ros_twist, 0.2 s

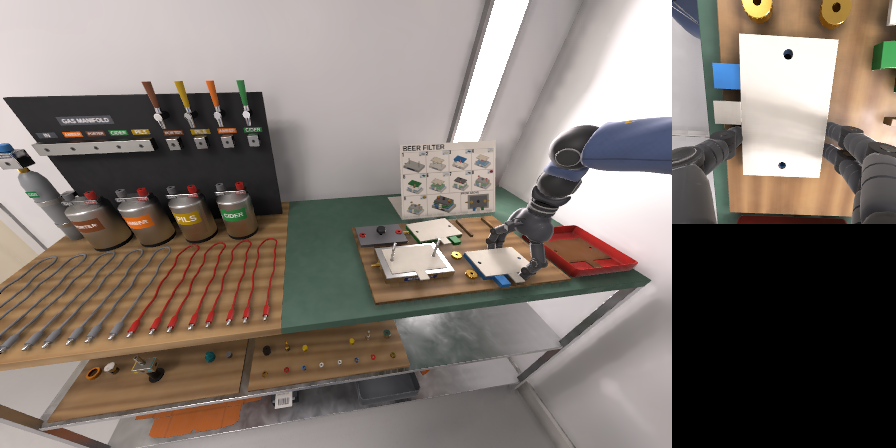R 801 -308 33, 0 1 -100, 89 46 1, 100, tips 0 -62 177, 15 59 178, -15 60 178. Base. Camera 139 25 539, 76 28 -59, 35 -94 -1

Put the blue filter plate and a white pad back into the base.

twist: {linear: {x: -0.001, y: 0.001, z: 0.004}, angular: {x: 0.00, y: 0.00, z: 0.00}}
gripper: {position: 0.083}
thumb: {thumb_x: 0.000, thumb_y: 0.035, thumb_z: -0.005}
index: {index_x: 0.000, index_y: -0.039, index_z: 0.000}
middle: {middle_x: 0.000, middle_y: -0.038, middle_z: -0.001}
cmd_vel: {linear: {x: 0.000, y: 0.000}, angular: {z: 0.00}}
